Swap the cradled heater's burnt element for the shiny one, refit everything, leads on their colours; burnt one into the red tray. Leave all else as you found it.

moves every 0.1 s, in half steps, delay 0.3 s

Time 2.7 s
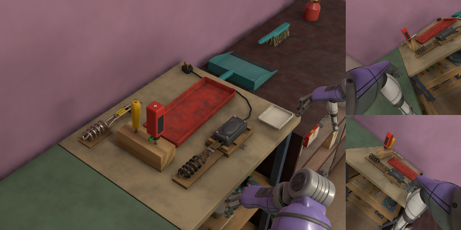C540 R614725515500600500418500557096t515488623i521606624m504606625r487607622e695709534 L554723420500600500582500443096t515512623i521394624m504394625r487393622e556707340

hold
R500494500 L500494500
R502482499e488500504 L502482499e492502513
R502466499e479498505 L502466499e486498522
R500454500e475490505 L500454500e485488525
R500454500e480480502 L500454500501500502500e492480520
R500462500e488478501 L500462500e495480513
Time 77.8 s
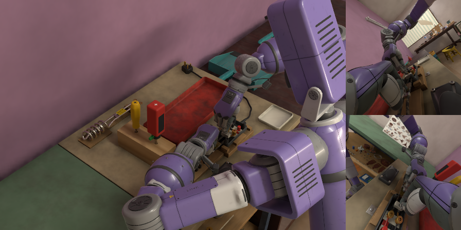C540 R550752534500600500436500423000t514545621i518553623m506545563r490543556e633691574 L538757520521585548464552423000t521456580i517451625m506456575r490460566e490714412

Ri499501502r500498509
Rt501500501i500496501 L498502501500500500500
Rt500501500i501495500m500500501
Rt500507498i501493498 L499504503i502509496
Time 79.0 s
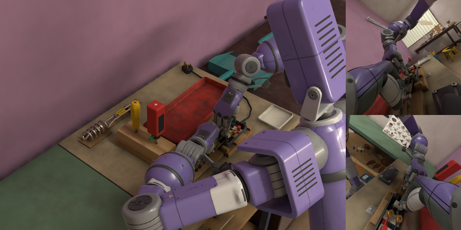C540 R550753535500600500436500423000t512545623i517552625m506544571r490540563e633691574 L539757521521586547464552422000t521456580i518458622m506456575r490460566e489715413

Rt500495501 L501530502i499495502
L501538502
R499504503i499501500 L501542502
R500510500t500501500 Li499493503
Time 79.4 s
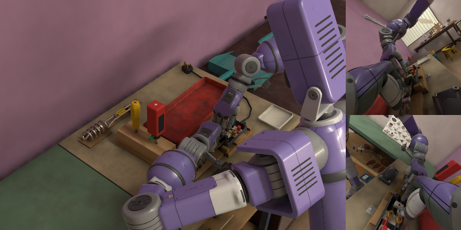C540 R550753534500600500436500423012t514528624i516566626m506544574r490540566e633691574 L540756522520586546464550421000t521456580i519460621m506456575r490460566e489717415

R500518500500498500500 Li498492503
R501520502t500501500 Li498492503
R499518503 Li498491503
R499512503 L502542506
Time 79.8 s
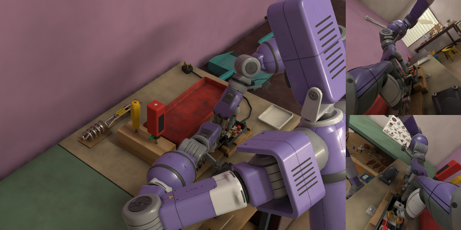C540 R550753534500600500436500423013t515527624i515567626m506544574r490540566e633692574 L540757521521586547464551422000t521456580i518459622m506456575r490460566e490717414

Li498491504
Li498489504
hold
hold
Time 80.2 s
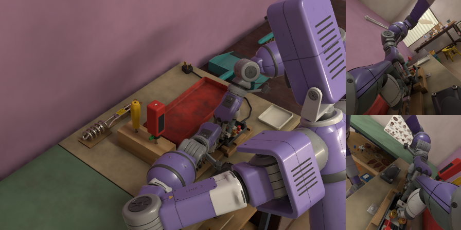C540 R550757534500600500437500423012t515528624i515567626m506544574r490540566e632693574 L540757521521586547464551422000t521456580i518458622m506456575r490460566e490717414

Li498489503
R499502506 Li499493502
Li498491503
Li500499501
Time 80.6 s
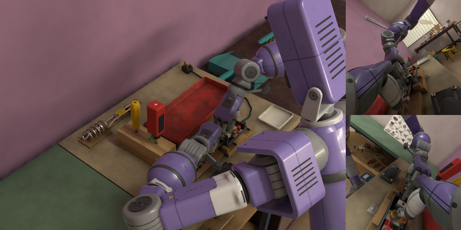C540 R550757534500600500436500423012t515528624i515567626m506544574r490540566e632693574 L540757521521586547464552422000t521456580i518454623m506456575r490460566e490717414

Li500500501
Li501505498
R498502504i500498500 Li501506498
Rt500504500i500494500 Li501507497
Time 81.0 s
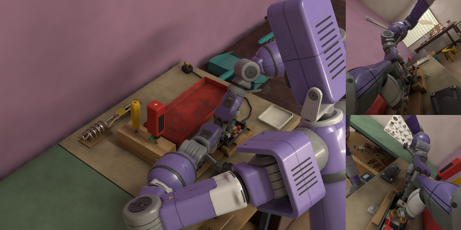C540 R550757534500600500436500423012t515528624i515567626m506544574r490540566e632694574 L541757521521586547464552422000t521456580i516447626m506456575r490460566e490717414

Li501509497
Ri501493500 Li502510497
Rt500504500i501494500 Li502511496
Ri501494500 Li502512495
Rt500504500i500498499 Li502513495
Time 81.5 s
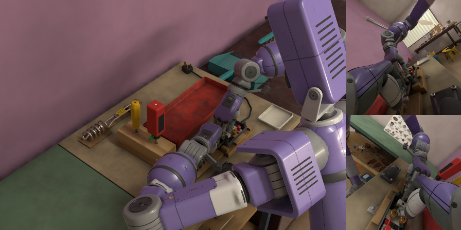C540 R550757534500600500437500423007t515531624i515563626m506544574r490540566e632694574 L541757522522585548465552423000t521456580i517448625m506456575r490460566e490717414

Rt501511496i502485494m500500499 Li503514494
Rt503529487i506468483m500500497r500500497 Li503515494
Rt506542475i510455470 Li502515493
Rt507543473i511455468m500500497r500500497 Li499514494
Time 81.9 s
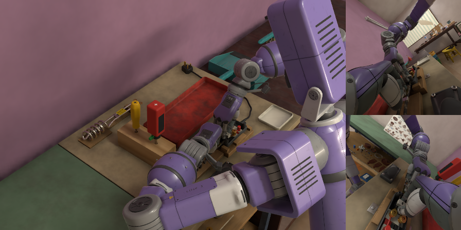C540 R550757534500600500436500423003t515533625i516559627m506544574r490540566e632694574 L541757522522585548465552423000t521456580i517449625m506456575r490460566e490718415

Rm500500497r500500497 Li498517492
Rt507541475i511454468m500500497 Li496513494
Rt506541475i511453467m500500497r500500497 Li499516493
Rt506540476m500500497r500501497 Li503515494
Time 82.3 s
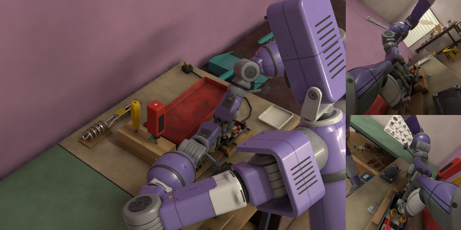C540 R550757534500600500437500423000t515536623i516558626m506544571r490540563e632694574 L540757523522585548465553422000t521456580i523450625m506456575r490460566e490717415

hold
Rm500500497r500501497 Li503514494
Li502512494
Li502511495
